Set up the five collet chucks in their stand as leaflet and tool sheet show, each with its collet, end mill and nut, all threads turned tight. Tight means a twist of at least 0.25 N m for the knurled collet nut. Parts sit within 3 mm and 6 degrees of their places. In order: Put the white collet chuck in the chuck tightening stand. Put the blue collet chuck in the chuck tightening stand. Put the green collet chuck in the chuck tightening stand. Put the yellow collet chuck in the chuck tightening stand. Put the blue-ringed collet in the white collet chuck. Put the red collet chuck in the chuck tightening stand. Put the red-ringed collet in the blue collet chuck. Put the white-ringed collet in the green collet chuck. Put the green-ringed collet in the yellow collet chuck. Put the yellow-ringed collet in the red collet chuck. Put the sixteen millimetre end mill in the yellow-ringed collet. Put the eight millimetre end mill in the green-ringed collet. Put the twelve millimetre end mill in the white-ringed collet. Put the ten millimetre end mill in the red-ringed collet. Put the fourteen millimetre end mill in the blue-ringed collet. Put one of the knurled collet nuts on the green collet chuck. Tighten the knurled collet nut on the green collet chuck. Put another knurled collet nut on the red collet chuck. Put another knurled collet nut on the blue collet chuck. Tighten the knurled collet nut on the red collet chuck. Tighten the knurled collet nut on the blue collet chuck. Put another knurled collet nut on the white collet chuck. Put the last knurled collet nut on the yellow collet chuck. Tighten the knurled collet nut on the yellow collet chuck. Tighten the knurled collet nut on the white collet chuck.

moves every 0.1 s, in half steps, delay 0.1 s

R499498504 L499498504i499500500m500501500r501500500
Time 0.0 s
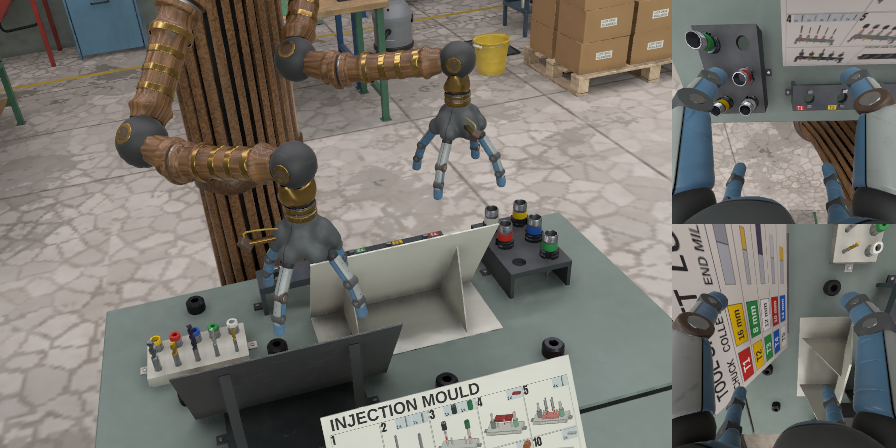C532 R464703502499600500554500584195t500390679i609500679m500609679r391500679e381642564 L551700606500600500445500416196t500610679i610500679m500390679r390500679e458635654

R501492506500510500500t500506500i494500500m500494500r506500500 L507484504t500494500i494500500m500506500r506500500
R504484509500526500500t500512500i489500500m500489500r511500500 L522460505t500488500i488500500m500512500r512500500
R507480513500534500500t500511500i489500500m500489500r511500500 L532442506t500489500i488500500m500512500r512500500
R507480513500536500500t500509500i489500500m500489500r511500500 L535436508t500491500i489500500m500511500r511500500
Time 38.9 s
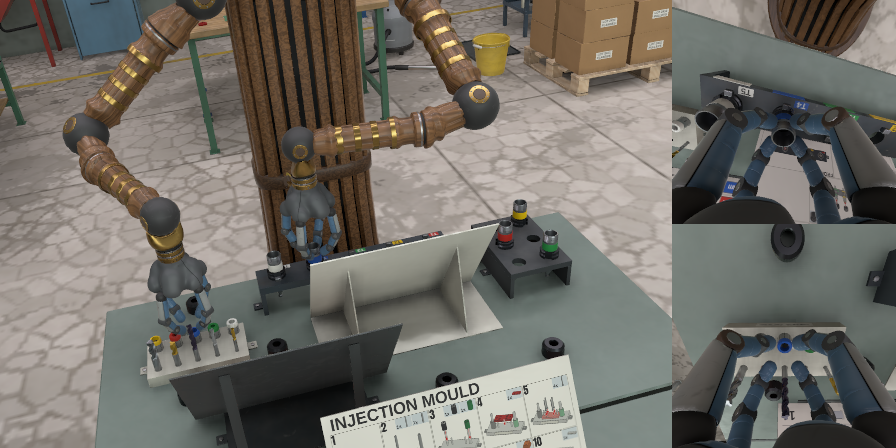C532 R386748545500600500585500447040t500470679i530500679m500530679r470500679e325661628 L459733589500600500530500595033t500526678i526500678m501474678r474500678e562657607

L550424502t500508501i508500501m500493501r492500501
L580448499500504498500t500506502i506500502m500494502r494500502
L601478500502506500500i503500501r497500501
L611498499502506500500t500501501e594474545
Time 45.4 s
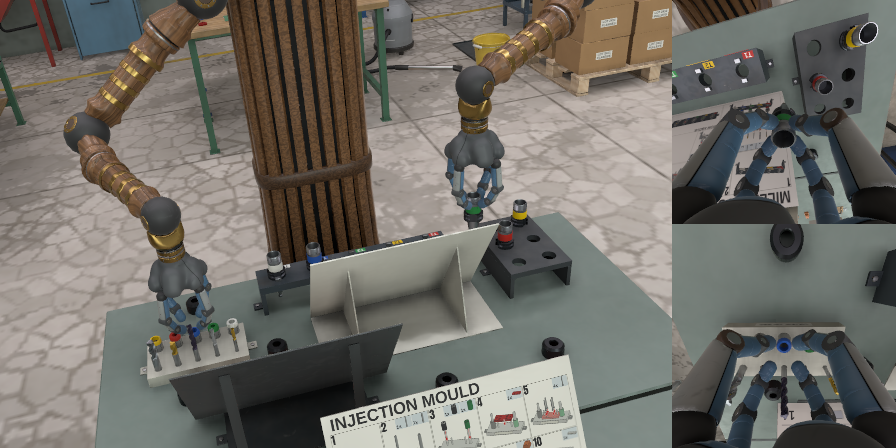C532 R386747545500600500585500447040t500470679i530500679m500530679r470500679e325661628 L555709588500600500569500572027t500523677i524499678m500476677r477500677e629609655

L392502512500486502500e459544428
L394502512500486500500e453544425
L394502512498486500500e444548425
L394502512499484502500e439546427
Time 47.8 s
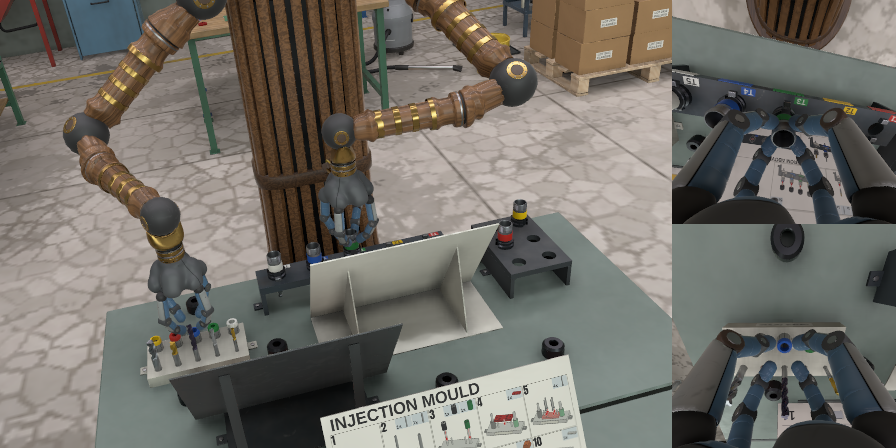C532 R386747545500600500585500447040t500470679i530500679m500530679r470500679e325661628 L483732594500600500536500593027t500523677i524500678m500476677r477499677e584649614

L500510502e499504502
hold
hold
L500502502t500488493i480500489m501518490r517501491
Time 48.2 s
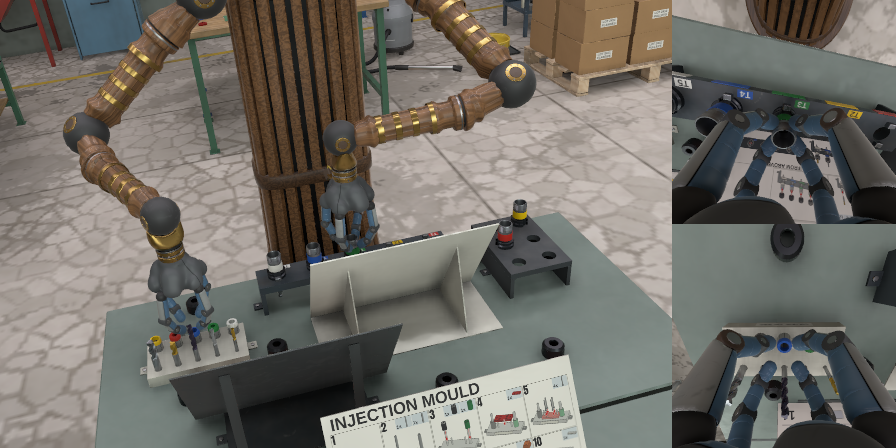C532 R386747545500600500585500447040t500470679i530500679m500530679r470500679e325661628 L483735594500600500536500593027t500523677i524500678m500477677r477500677e584650615

L500502502500498500500t500501500i499500500m500501500r501500500
Li501500500m500499500r499500500
L499496504500500500500t500501500i501500500m500498500r499500500
L501472504t500501499i502499499m500498499r499500499
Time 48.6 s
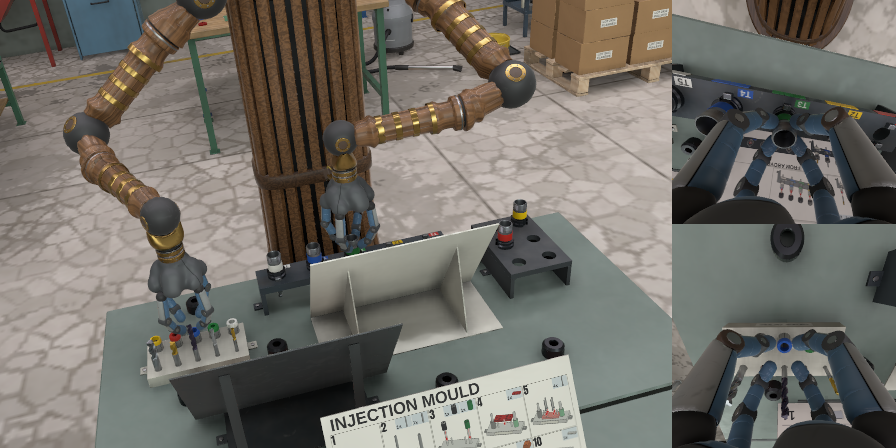C532 R386747545500600500585500447040t500470679i530500679m500530679r470500679e325661628 L483735594500600500535500594031t500526678i525500678m500475678r475500678e584650615

L505444503t500502499i503500499m500498499r499500499
L523426509t500508500i508500500m500493500r493500499e526464496
L545426516t500508501i508500501m500492501r492500501e545458507
L573448521500498500500e566462533
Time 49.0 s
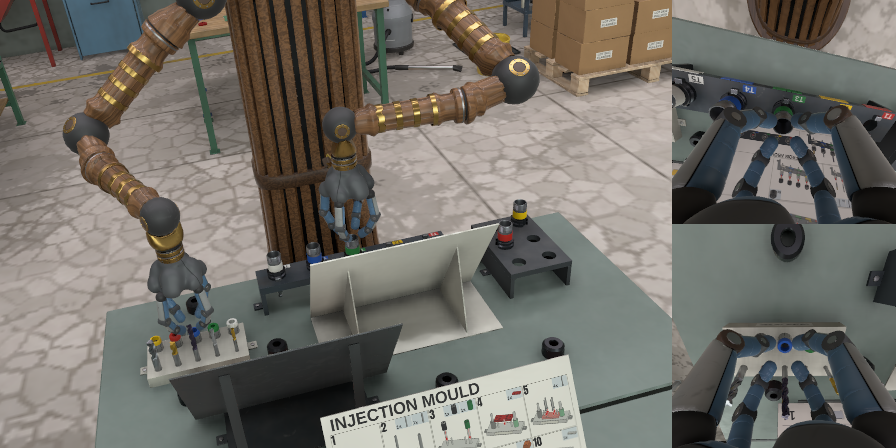C532 R386748545500600500585500447040t500470679i530500679m500530679r470500679e325661628 L484725595500600500535500594037t500529677i528500677m500472677r472500677e587646614

L595478526502496500500t500502501i503500501m500497501e580468558
L604498528502496500500e582470572
L604506528500496500500m500499501r499500501e577470578
L602508528500496500500e572468581
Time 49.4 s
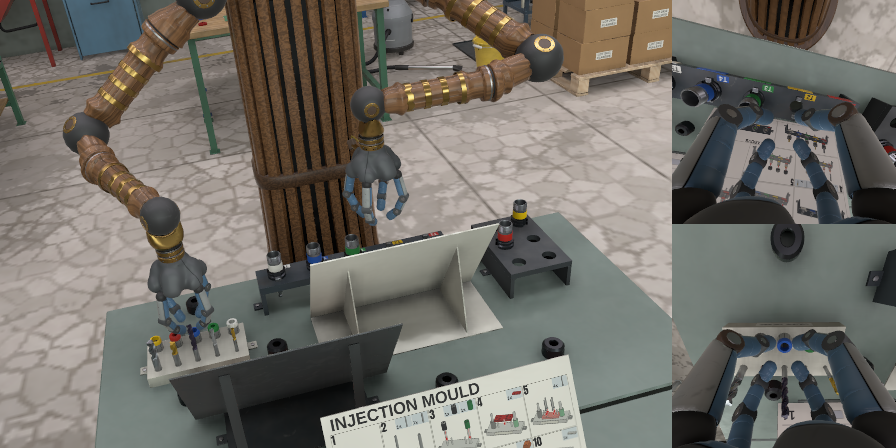C532 R386747545500600500585500447040t500470679i530500679m500530679r470500679e325661628 L503719599500600500533500594049t500535678i534500679m500466678r466500678e603638626

L601508526502494500500e568464584
L601508526e562460586
L602508528500496498500e557458589
L602508528500496498500
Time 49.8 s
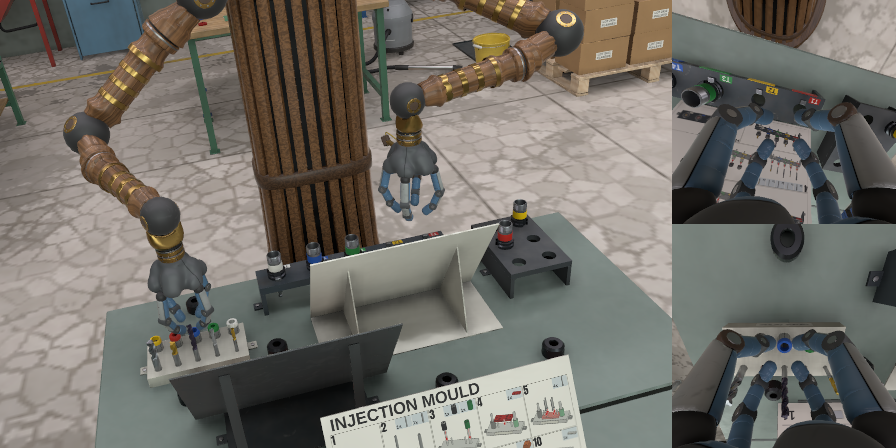C532 R386747545500600500585500447040t500470679i530500679m500530679r470500679e325661628 L525721605499600500530500595050t500535679i534500679m500465679r465500679e619630645

L602506528502496500500
L602506528502496500500
L600508529500496500500
L599508527500496500500e527450584
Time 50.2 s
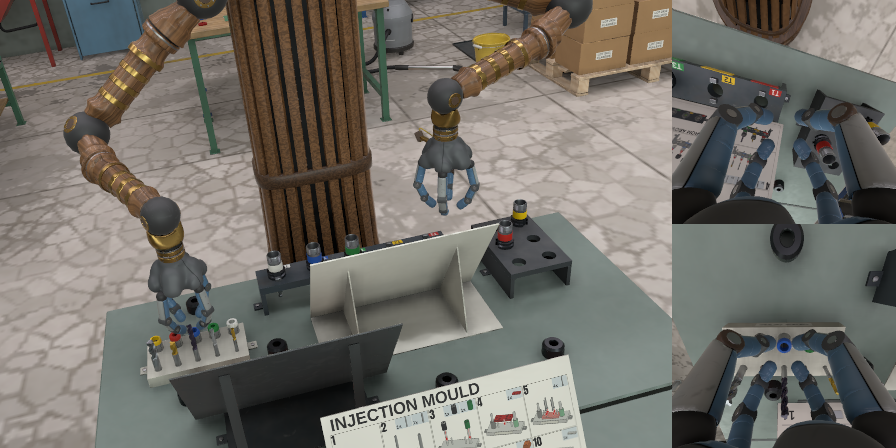C532 R386747545500600500585500447040t500470679i530500679m500530679r470500679e325661628 L547723610500600500527500596050t500535679i534500679m500465679r465500679e630621666

L601508526500494498500e520448573
L601508526e514456575
L599508527500496500500e510458572
L599508527500496500500
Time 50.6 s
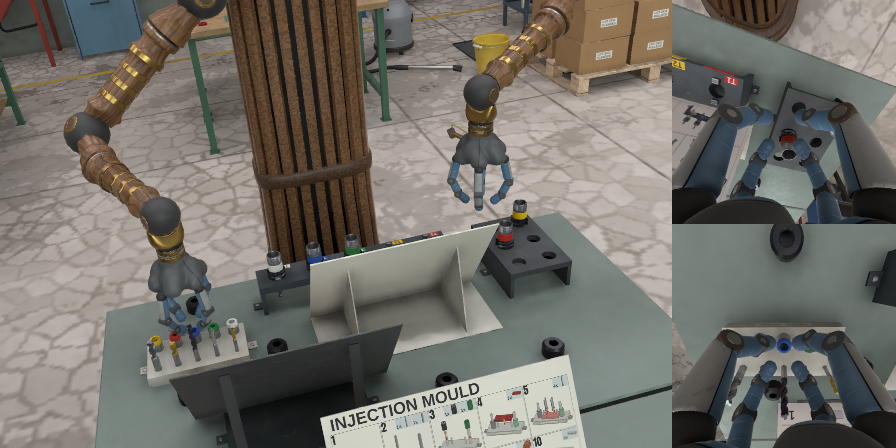C532 R386747545500600500585500447040t500470679i530500679m500530679r470500679e325661628 L569725616500600500524500597050t500535679i534500679m500465679r465500679e634610685

L595506526500496500500
L578504522500496500500
L558502517
L536502512
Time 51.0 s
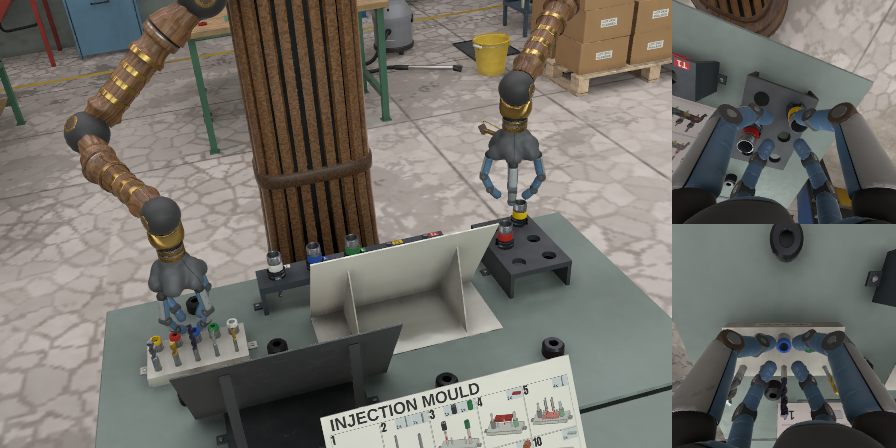C532 R387747545500600500585500447040t500470679i530500679m500530679r470500679e325661628 L589726621499600500521500598050t500535679i534500679m500465679r465500679e635603698

L518500506
L507500502
L500498502500498498500
L499498502
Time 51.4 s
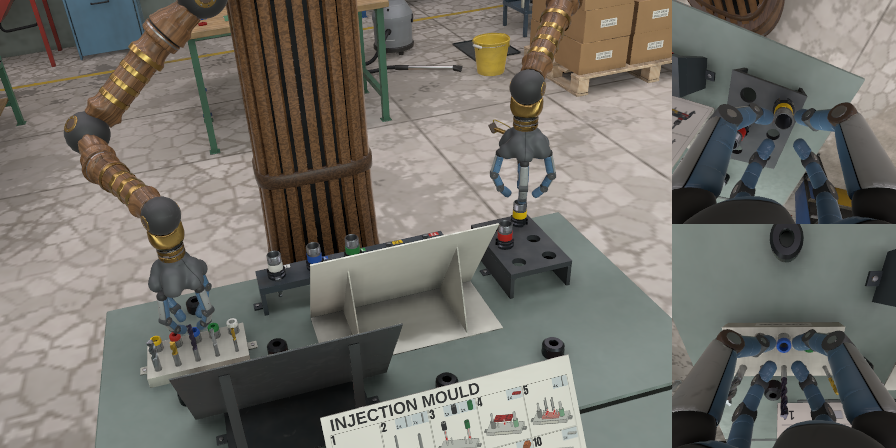C532 R387747545500600500585500447040t500470679i530500679m500530679r470500679e325661628 L595727622500600500521500598050t500535679i534500679m500465679r465500679e635601701

hold
hold
hold
L496500501
hold
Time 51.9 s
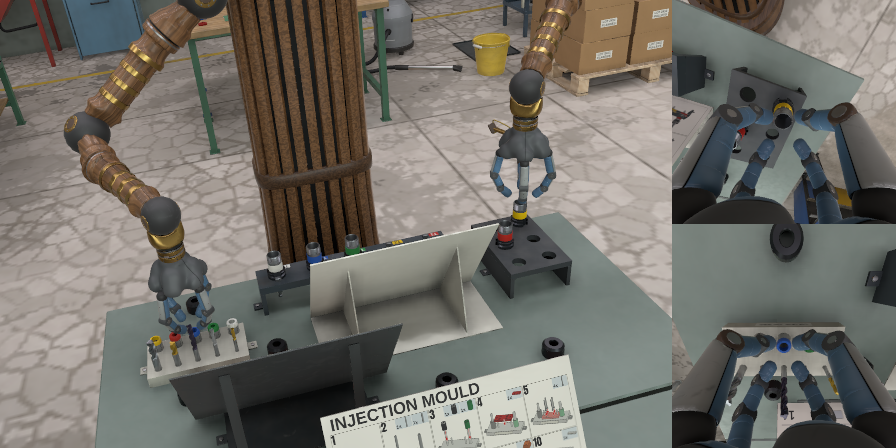C532 R387747545500600500585500447040t500470679i530500679m500530679r470500679e325661628 L595727622500600500520500598050t500535679i534500679m500465679r465500679e635601701

hold
hold
L498522500500506500500t500499500i498500500m500503499r503500499
L496546501500510500500t500494498i491500497m500510496r510500496
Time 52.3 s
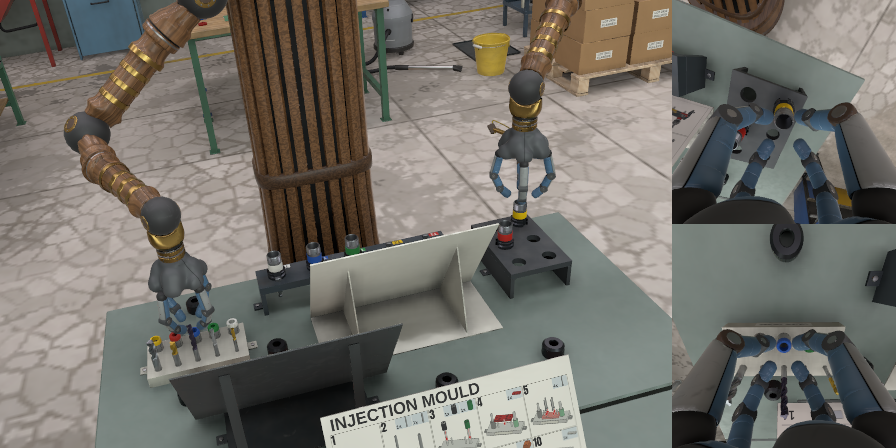C532 R387747545500600500585500447040t500470679i530500679m500530679r470500679e325661628 L595727622500600500521500598050t500535679i534500679m500465679r465500679e635601701

L497550503500510500500t500496500i496500500m500505500r505500500e499528478
L498540500500508500500t500492501i492500501m500508501r508500501e499522478
L499520502t500498499i497500499m500502499r502500499
L499504502t500487493i480500490m500519490r519500490
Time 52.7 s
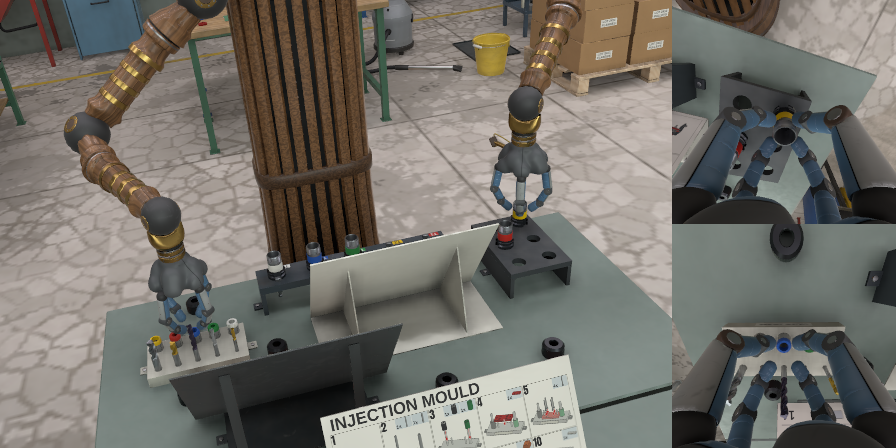C532 R387747545500600500585500447040t500470679i530500679m500530679r470500679e325661628 L594738622500600500527500596036t500528679i528500679m500473679r473500679e635607698

Lt500478487i469500480m500530481r530500481
Lt500476487i466500478m500532480r533500479
Lt500478488i468501479m501530481
L498496500500502500500r531500480
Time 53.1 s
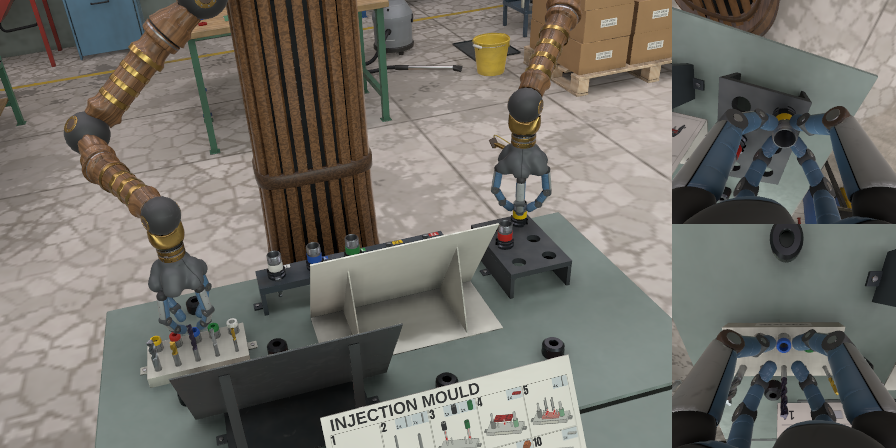C532 R387747545500600500585500447040t500470679i530500679m500530679r470500679e325661628 L594738622500600500527500596028t500525677i524499676m499478675r476500676e635608698

L498490500
L499480502i468502480
L499452502
L499424502
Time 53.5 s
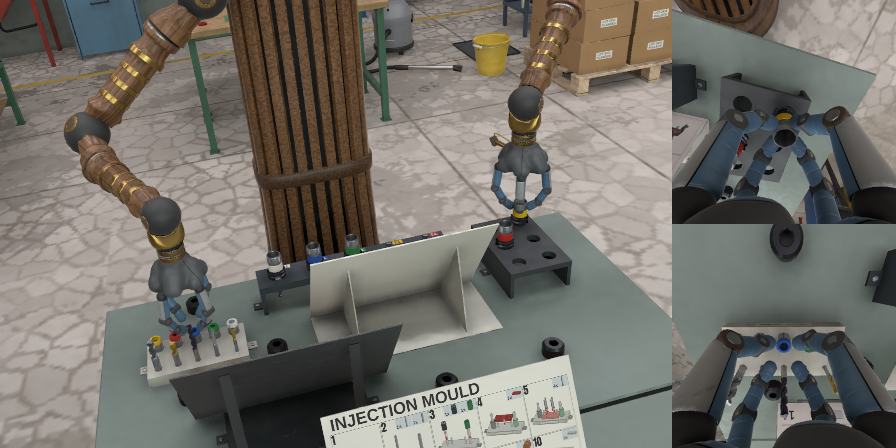C532 R387747545500600500585500447040t500470679i530500679m500530679r470500679e325661628 L594735622500600500528500596027t500525677i523499676m500478675r477500676e635607698

L499398502
L492390500e503420505
L463402493500504500500e502432483
L432426484500508500500
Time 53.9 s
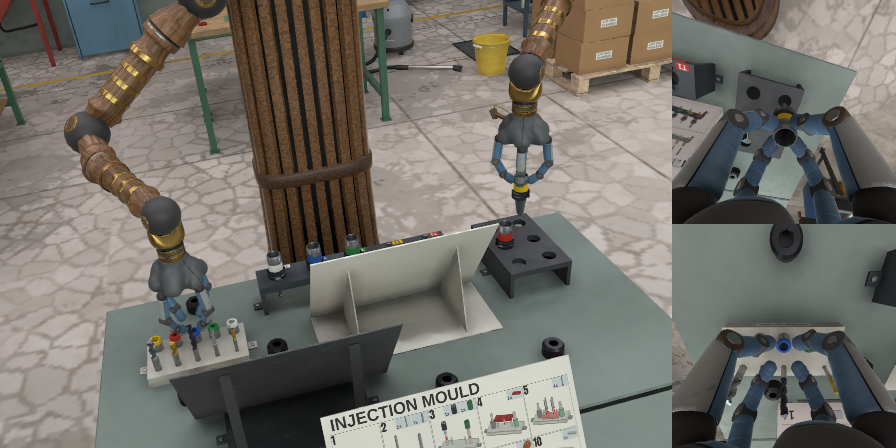C532 R387747545500600500585500447040t500470679i530500679m500530679r470500679e325661628 L593714622500600500528500596027t500525677i523500677m500478675r477500676e636592701

L407460476500510500500
L397488474500512500500t500478487m498529481r531501481
L390500474500514502500e498538402
L390504474500514502500e492540391
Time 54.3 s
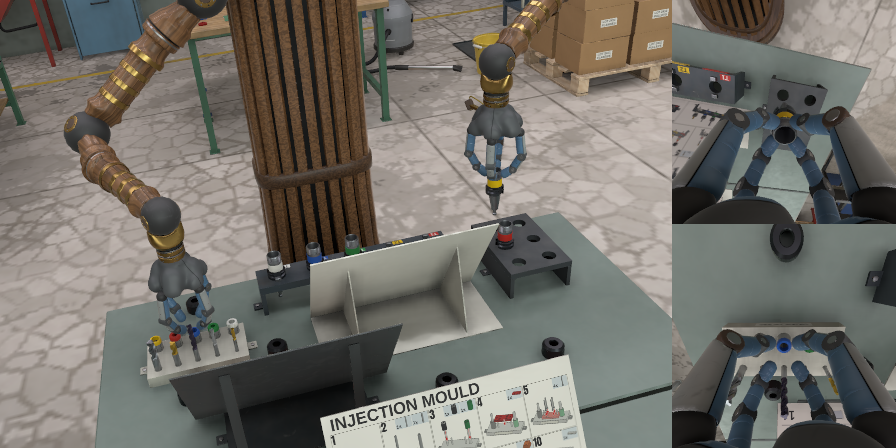C532 R387747545500600500585500447040t500470679i530500679m500530679r470500679e325661628 L573708616500600500536500593027t500525677i523502677m501478675r476499676e636591689

L388506474500512500500
L391504475500512500500i469498480m497529481r531502480
L391504475500514502500
L390504474500514502500
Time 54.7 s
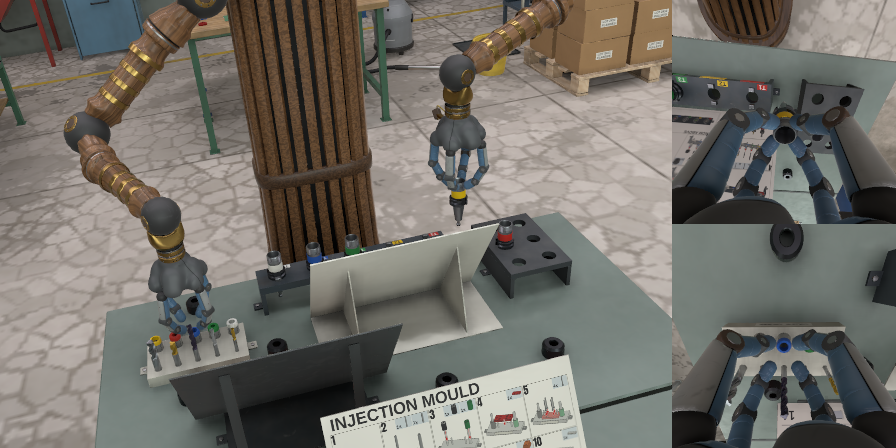C532 R387747545500600500585500447040t500470679i530500679m500530679r470500679e325661628 L549710610500600500545500589027t500525677i523501677m501478675r476499676e633602665

L390506474498514500500e450546381
L390504474498512500500e440542381
L393504475500512500500e433544389
L397504476500512500500e430542400
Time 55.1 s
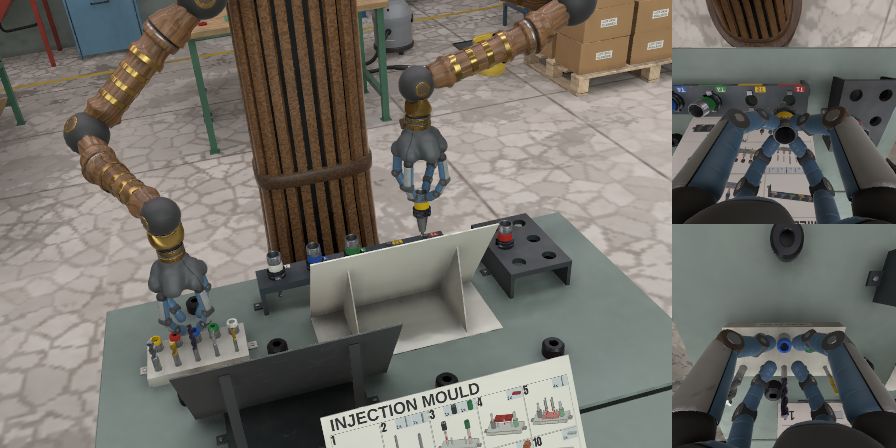C532 R386747545500600500585500447040t500470679i530500679m500530679r470500679e325661628 L525712604500600500554500584027t500525677i523501676m500478675r476500676e622612639

L417502481499510502500e438530425
L439500488499508502500i469498480m497529481r531503480e454518448
L466498494
L485498498499502502500
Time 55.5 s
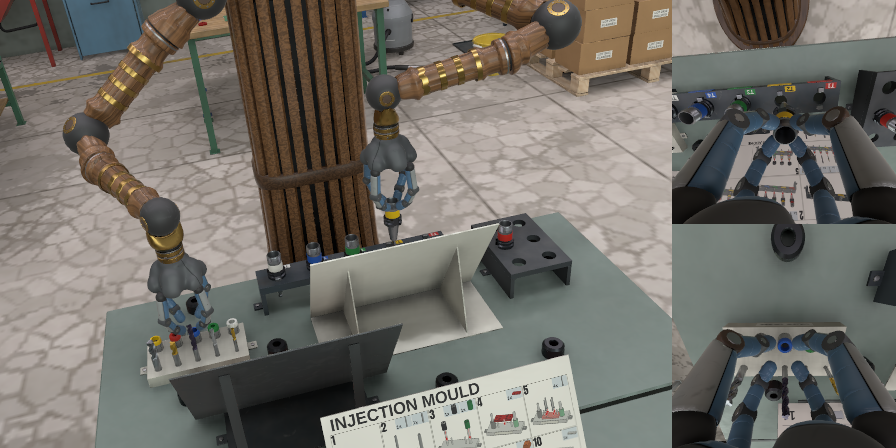C532 R386748545500600500585500447040t500470679i530500679m500530679r470500679e325661628 L508713600500600500560500580027t500525677i523501676m500478675r476500676e609620621

L496496501
hold
hold
hold
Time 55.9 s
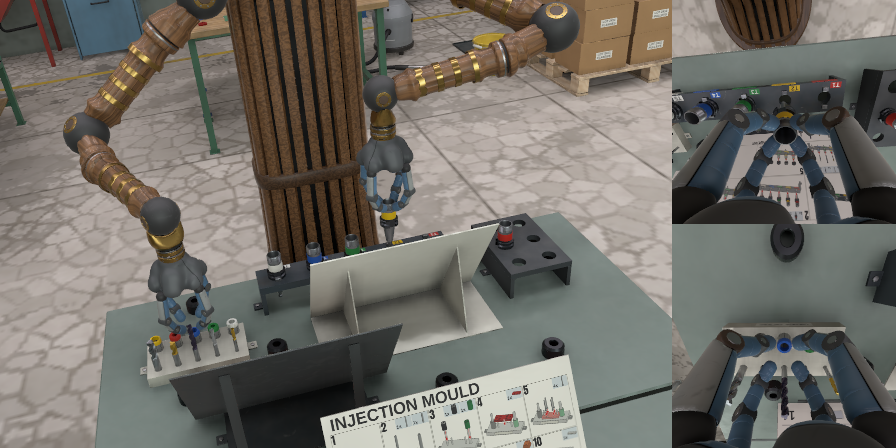C532 R386747545500600500585500447040t500470679i530500679m500530679r470500679e325661628 L507713599499600500560501580027t500525677i522500676m499478675r476501677e607621620

Li471499481r532501479
L503496503500500498500
hold
L503496503
hold
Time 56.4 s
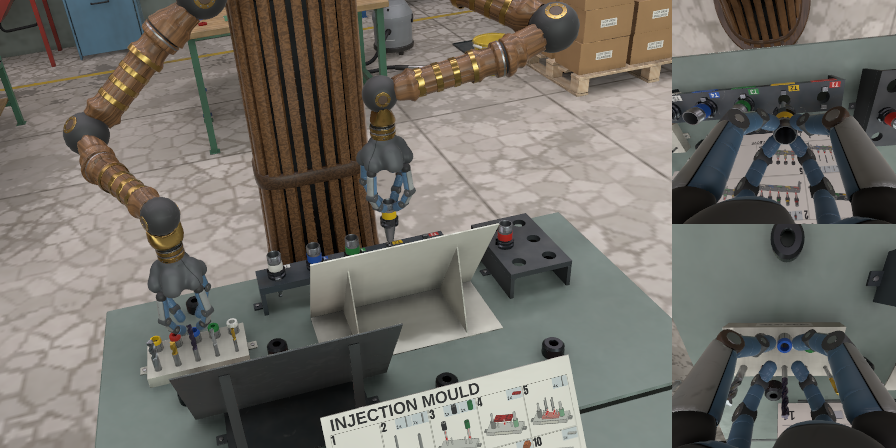C532 R386747545500600500585500447040t500470679i530500679m500530679r470500679e325661628 L507713599500600500560500580027t500525677i522500676m499478675r476501677e607621619

hold
hold
L501514506500516500500
L501534506500530500500
L501550504500528500500
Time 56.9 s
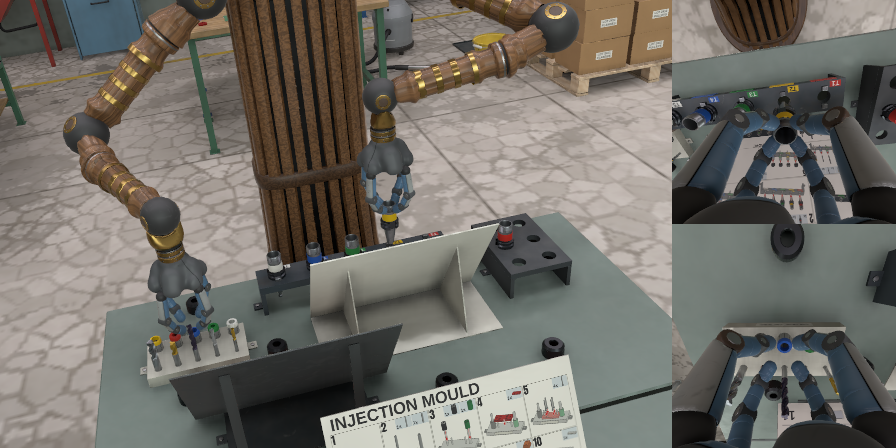C532 R386747545500600500585500447040t500470679i530500679m500530679r470500679e325661628 L507716600500600500566500575027t500525677i522500676m499478675r476501677e607620619

L501558504500520500500
L500556502e489524499
L502548501e492520500
L500534502
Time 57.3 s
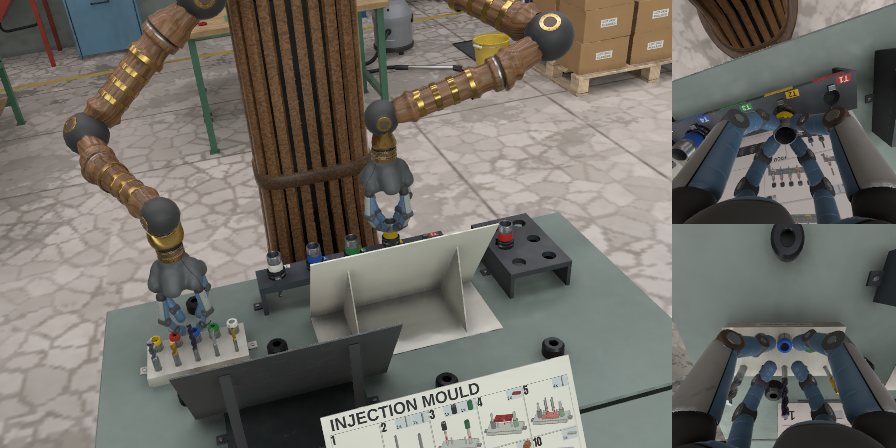C532 R386747545500600500585500447040t500470679i530500679m500530679r470500679e325661628 L507729600500600500575500566027t500525677i522500676m499478675r476501677e604625618

L501522504
L500510502
hold
L503500503
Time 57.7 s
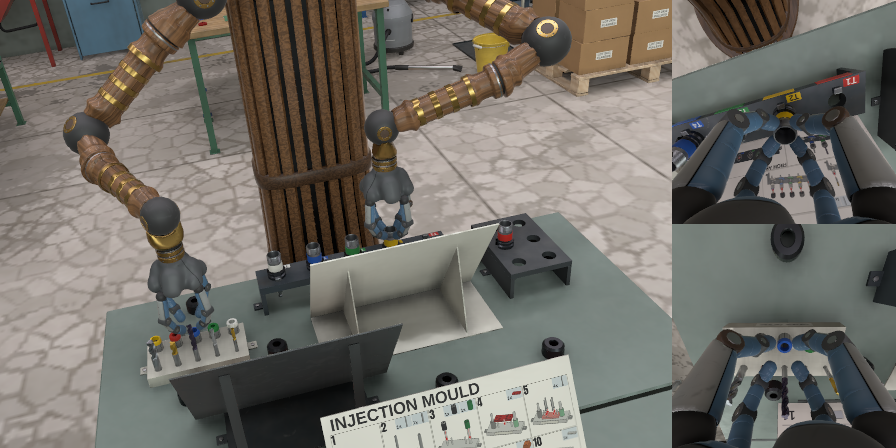C532 R386747545500600500585500447040t500470679i530500679m500530679r470500679e325661628 L507734600500600500575500566027t500525677i522500676m499478675r476500677e603628619

hold
R502500501t500501500i499500500m500499500r501500500 L503504503t499484491i478500487m499523486r526501485
R502518501t500504499i494500498m500494498r506500498 Lt500494497i492500496m500508496r509500496
R505536503t500503500i497500500m500497500r503500500 Lt500501500i501500500m500499500r499500500
R505540503t500507500i493500500m500493500r507500500 Lt500501500i501500500m500499500
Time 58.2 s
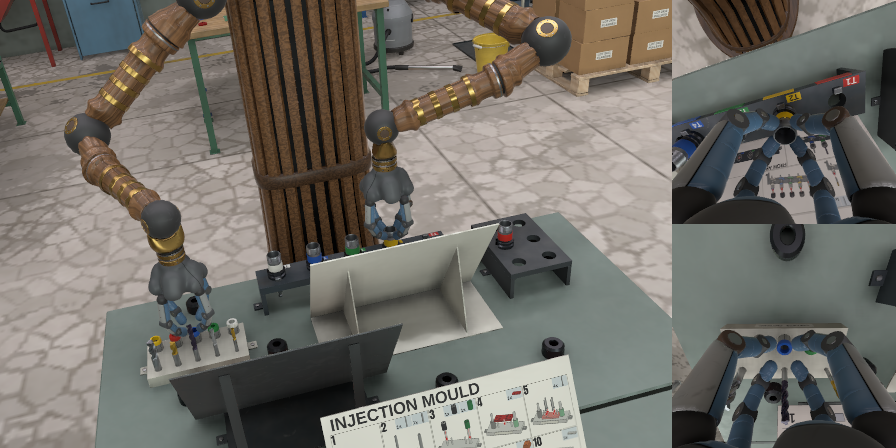C532 R386751545500600500585500447035t500473679i527500678m500527678r473500678e326661628 L507734600500600500575500566029t500525677i523500677m499477676r475500677e603628619

R503532503t500503500i496500500m500496500r504500500 L502498501t500502500i501500500m500499500r499500500
R501516504498498500500t500509496i486500494m500486494r514500494 L502472501t500502500i502500500m500499500r499500500
R500502502t500502500i498500500m500498500r502500500 L507444502500496500500t500504500i503500500m500497500r496500500
Rt500499500r499500500 L525440502500484500500i503500500
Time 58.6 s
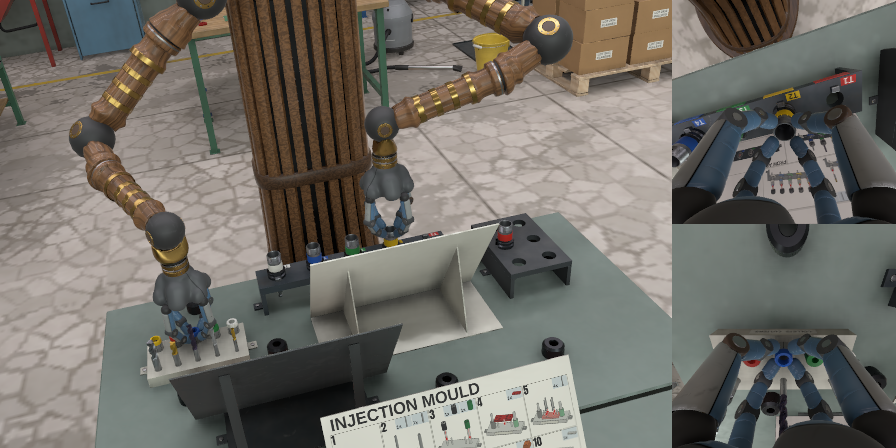C532 R387757545500600500585500448022t500478678i521500677m500520677r479500678e328664629 L507730600500600500575500567033t500528677i526500677m499475676r473500677e604627619

Rt500509495i487500493m500487493r514500493 L542452504500472500500t500504501i506500501m500494501r495500501e540474536
Rt500519488i472500482m500472482r528500482 L550472504500464500500t500503501i506500501m500494502r495500501e540484544
R500496502500502500500t500524485i466500475m500466475r535500476 L554486501500462500500t500503501i505500501m501494502r496500501
R500492502i467500477m500468478 L551494500500462500500t500502501i503500501r497500501
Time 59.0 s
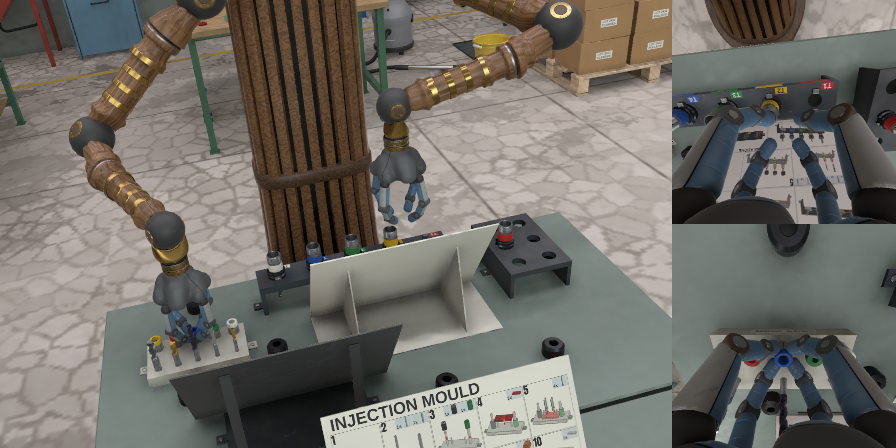C532 R387756545500600500585500448020t500479677i519500677m500519677r480500677e328664629 L516721600500600500558500581044t500532678i532500678m499469677r468500678e611622626

R500482502 L551500500500464500500t500502501i502500501m501497501
R500458502r533499477 L552504502500464500500m500498501
R500432502i468499478 L552504502500462500500
R501410504e478466485 L552504502500462500500
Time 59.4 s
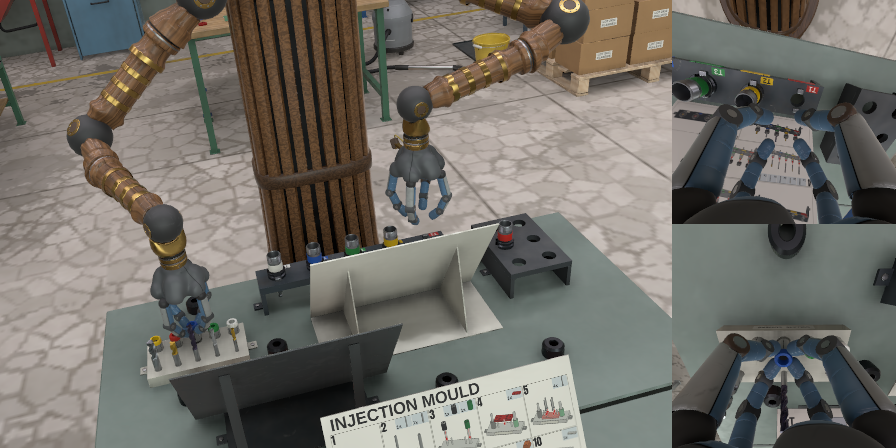C532 R387750545500600500585500447019t500480677i519500677m501518676r481501677e327663629 L527721599500600500533500594049t500535679i534500679m500466679r466500679e619623638

R501398504 L552504504500464500500
R503394503 L550506502500464500500e520502547
R510398508 L550506502500462498500
R533416527 L552504502500462498500
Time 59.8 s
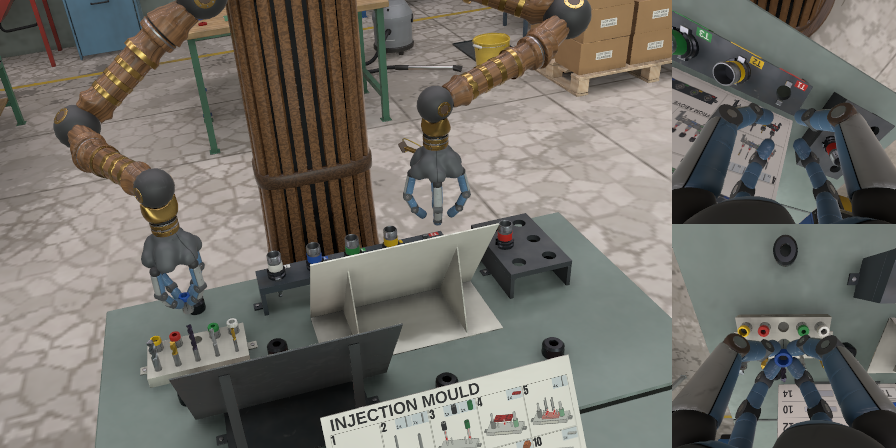C532 R387728545500600499585500447019t500480677i519500677m501518676r481501677e321655627 L538723599500600500505500600050t500535679i534500679m500465679r466500679e624624650

R557440546 L552504502500464500500
R575466560 L552504502500464500500
R582486566m499470479r533498477 L552504502498464500500
R583498568 L551504500498464499500
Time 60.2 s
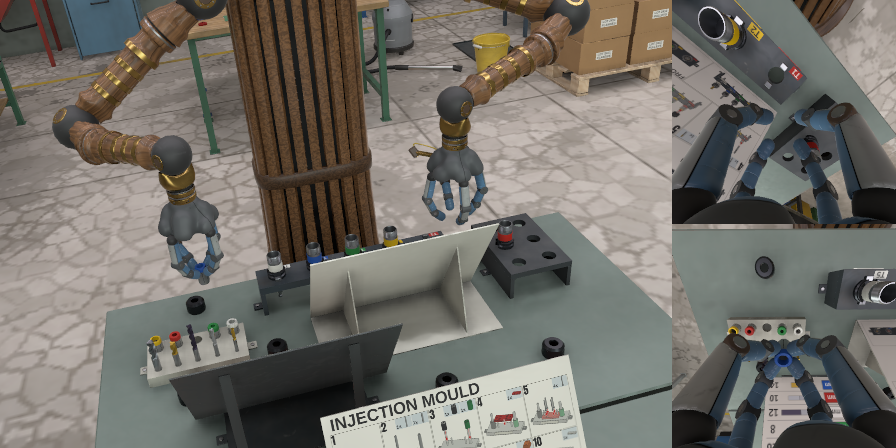C532 R400717555500600499585500447019t500480677i519500677m501518676r481501677e321655625 L550724599500600501477499597050t500535679i534500679m500465679r466500679e627626662

R583500568e528520479 L551504500500462498500e506506540
R580500567e517494459 L549504500500462500500e505504538
R580500567e522496455 L550506502500464500500
R578498565e527498450 L550506502500464500500
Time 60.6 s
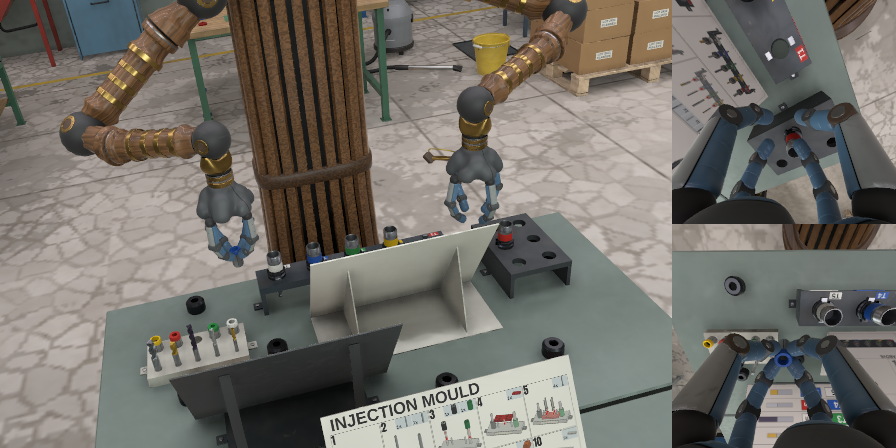C532 R418718569499600499585500447019t500480677i519500677m500518676r480500677e326658621 L561725599500600500450500587050t500535679i534500679m500465679r466500679e629627672

R573498562e528494446 L550504502500464498500
R555498548e527502460 L550502502500462498500
R539500534e526512479 L548502501500464500500
R524500521 L544504502500466500500
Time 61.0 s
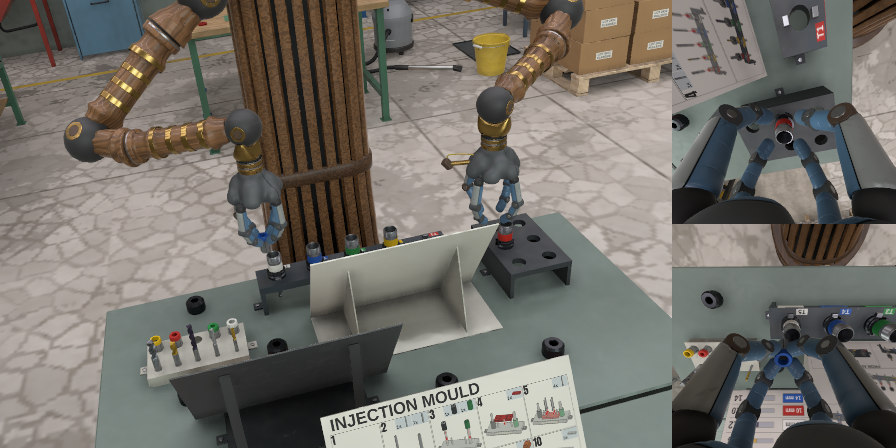C532 R432718581500600499585500447019t500480677i519500677m500518676r480500677e332658611 L572726598500600500428500569050t500535679i534500679m500465679r466500679e629629681

R511498512 L537504501500470498500
R501498506 L525502500500480498500
L513498501498490499500
L504498501
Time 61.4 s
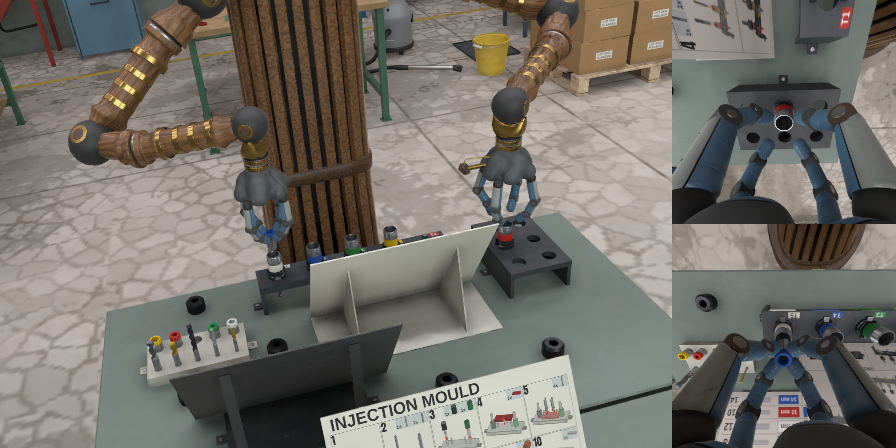C532 R435718583500600499585500447019t500480677i519500677m500518676r480500677e335659610 L579727598500600500416500554050t500535679i534500679m500465679r466500679e629632686

Rt500523485i469499479m498470480r533497476 L500498502500500500500
hold
hold
hold
